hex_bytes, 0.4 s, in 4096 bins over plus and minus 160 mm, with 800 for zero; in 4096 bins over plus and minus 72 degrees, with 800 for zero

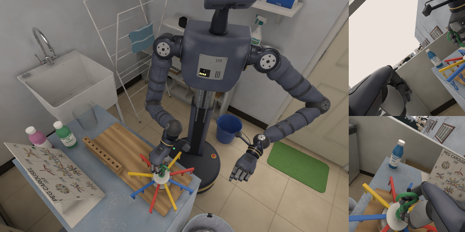R -40 834 384, 11 98 -15, -79 -1 -61, 13, tips 14 31 124, 29 57 125, 7 61 125, -10 43 56, -22 42 51. L 269 810 334, -42 77 -48, 51 64 58, 0, tips 21 -44 80, 17 -47 124, 6 -44 75, -10 -40 66, -22 -39 60. Base. Camera 1003, 2 76 65, 100 -2 0

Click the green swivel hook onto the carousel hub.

800800800800800800FFB7FF7C28217FF81280280081080180080D7F7800800800800800800800800800FFF800800800800800800800800800800800800800800800800800800
